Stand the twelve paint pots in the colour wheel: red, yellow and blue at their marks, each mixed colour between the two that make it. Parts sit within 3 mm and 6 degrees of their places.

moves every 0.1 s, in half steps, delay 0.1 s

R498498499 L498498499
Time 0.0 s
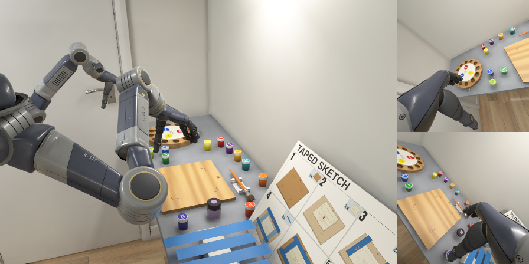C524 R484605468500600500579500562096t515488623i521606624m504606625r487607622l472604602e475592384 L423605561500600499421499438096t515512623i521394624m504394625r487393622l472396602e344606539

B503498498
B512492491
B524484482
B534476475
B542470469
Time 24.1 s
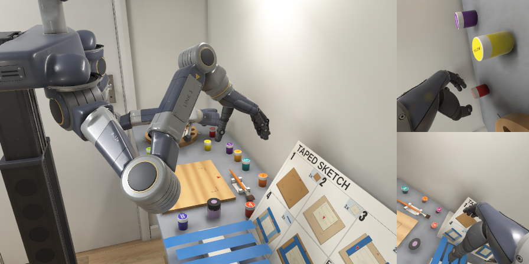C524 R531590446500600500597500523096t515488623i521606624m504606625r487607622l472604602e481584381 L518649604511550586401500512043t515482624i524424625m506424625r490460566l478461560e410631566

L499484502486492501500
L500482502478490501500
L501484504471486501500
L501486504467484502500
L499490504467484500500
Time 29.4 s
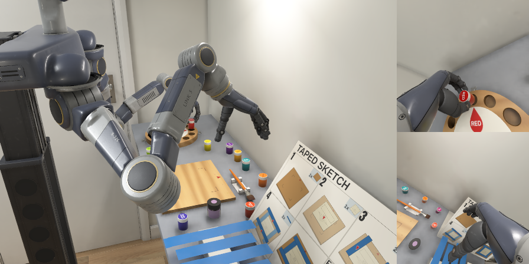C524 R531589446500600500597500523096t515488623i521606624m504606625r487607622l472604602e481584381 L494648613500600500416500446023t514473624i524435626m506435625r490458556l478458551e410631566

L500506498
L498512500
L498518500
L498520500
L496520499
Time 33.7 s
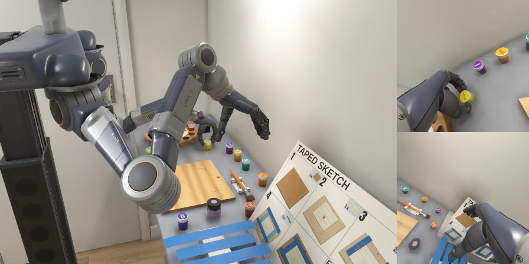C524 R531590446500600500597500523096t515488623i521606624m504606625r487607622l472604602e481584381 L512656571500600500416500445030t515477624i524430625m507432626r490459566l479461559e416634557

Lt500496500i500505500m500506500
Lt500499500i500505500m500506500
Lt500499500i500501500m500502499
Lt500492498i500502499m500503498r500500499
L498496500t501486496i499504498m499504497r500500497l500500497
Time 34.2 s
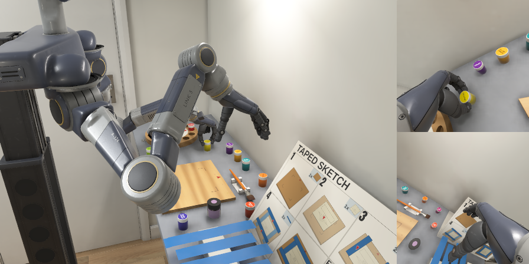C524 R531590446500600500597500523096t515488623i521606624m504606625r487607622l472604602e481584381 L512656571500600501416501445026t515476625i524435626m507436626r490459566l479461559e416634557

L494476501t501484496i499506498m499506497
L484452504m499507497r500500497l501500497
L455440511r500500497l501499498
L426440518m500507498l501499498
L405454523r500500497l500500498e457512467
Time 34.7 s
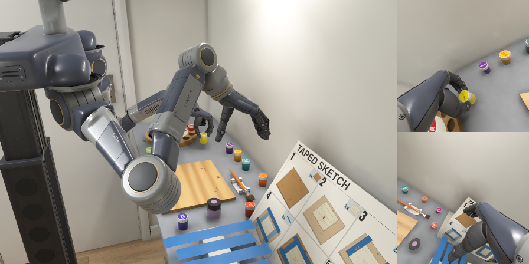C524 R531590446500600500597500523096t515488623i521606624m504606625r487607622l472604602e481584381 L503644573501600501416501445023t515473624i524434625m506436625r490459561l479460555e414634556

L395470525e450514444
L391486526i499507498r500499497l500500498
L389498527
L393514526
L403526523r499499498l500499499
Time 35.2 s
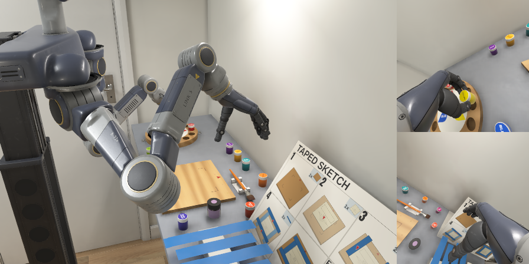C524 R530589446500600500597500523096t515488623i521606624m504606625r487607622l472604602e481584381 L477640580501600500416501445023t515473624i524434625m506436625r490459557l479460552e404637538

L428534517
L458536512
L481524507
L494508501500500502500
hold
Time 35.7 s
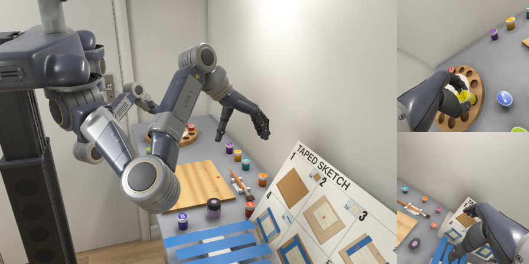C524 R531590446500600500597500523096t515488623i521606624m504606625r487607622l472604602e481584381 L464648583501600500416501446023t515473624i524434625m506436625r490458556l478459551e404635516

hold
L496504501
L496508501
L498514500
L498520500
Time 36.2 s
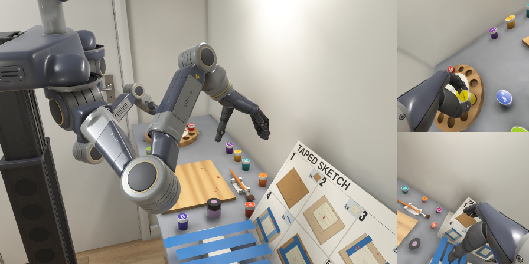C524 R531590446500600500597500523096t515488623i521606624m504606625r487607622l472604602e481584381 L464649583500600500416500446023t515473624i524434625m506436625r490458556l478459551e404634515

L498522500
L498522500
L498514500t499487496r500499500l500499499
hold
hold
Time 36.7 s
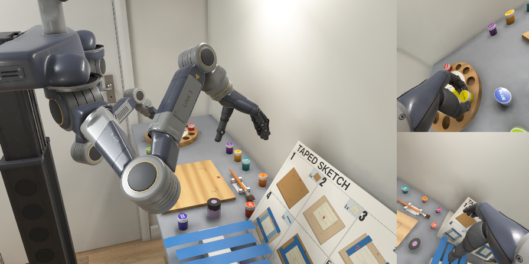C524 R531590446500600500597500523096t515488623i521606624m504606625r487607622l472604602e481584381 L464654583500600500416500446023t514473624i524435625m506436625r490457556l478458551e404633511

hold
Le510500498
Le515498492
Le517496492
Lt501492498i499504499m500504498
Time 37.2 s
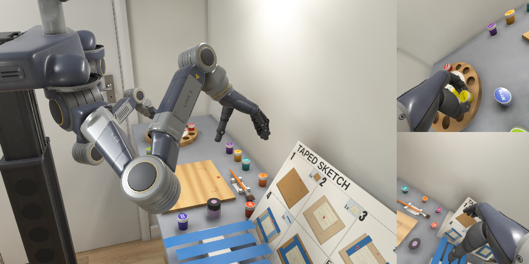C524 R531589446500600500597500523096t515488623i521606624m504606625r487607622l472604602e481584381 L464654583500600500416500446023t514474624i524435625m506436625r490457556l478458551e405633510

L499500502500498500500t500499500i500501500m500501500
Lt500501500i500499500m500499500
Lt500502500i500497500m500497500
L496492501t500503500i500496500m500496500
L498470499t500506500i500494500m500491500r500501501l500501501e504506517
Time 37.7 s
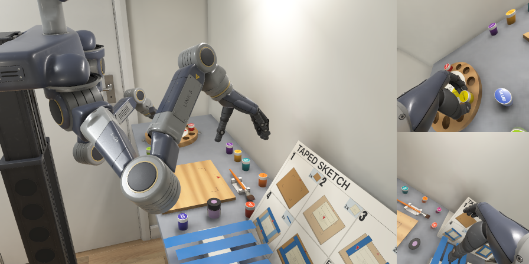C524 R531590446500600500597500523096t515488623i521606624m504606625r487607622l472604602e481584381 L464653583500600500416500445029t514477624i523432625m506433625r490457556l478458551e406633510

L501452485500496500500i500493500m500491500r500502504l501503503
L503448460500488500500t501503500l500501504
L506458433498478499500r500501507l501502504
L508480412498470499500l501501505
L506504414500470500500r500500504e464440393
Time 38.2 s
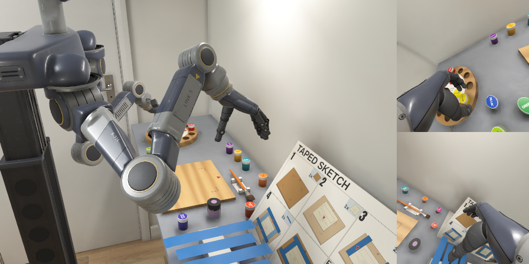C524 R531589446500600500597500523096t515488623i521606624m504606625r487607622l472604602e481584381 L466643572500600500424500435042t515481624i523425625m506424625r490460563l478461556e405632507

L504522439500480500500r500500502l500500503e467444415
L501526469500490500500e478462452
L498518490r500500501
hold
hold
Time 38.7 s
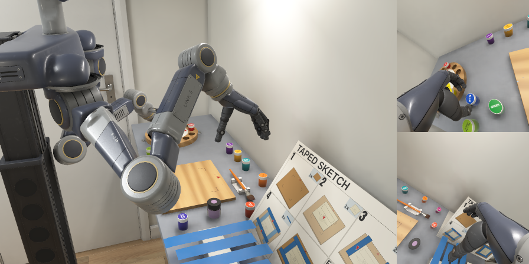C524 R531590446500600500597500523096t515488623i521606624m504606625r487607622l472604602e481584381 L467647561500600500433500426042t515482624i523425625m506424625r490460566l478461559e398620489

hold
L499510502e502496493
L499524502e506488484
L497534503e510480475
L497534503t500497501i500503501m500504500e512476472
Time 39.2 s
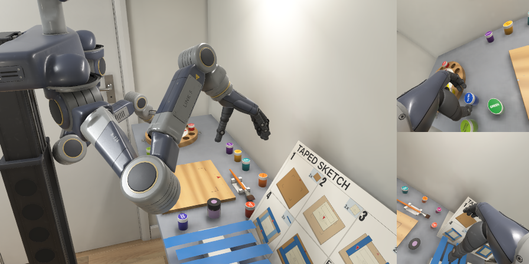C524 R531590446500600500597500523096t515488623i521606624m504606625r487607622l472604602e481584381 L467651561500600500433500426042t515482624i523425625m506424625r490460566l478461559e398619487

L498526500t500496501i500504501m500505500e508484482
L498516500t500496500i500505500m500505500
L498508500t500495500i500507500m500505500
Lt500495500i500507500m500505500
Lt500495500i500506500m500505500
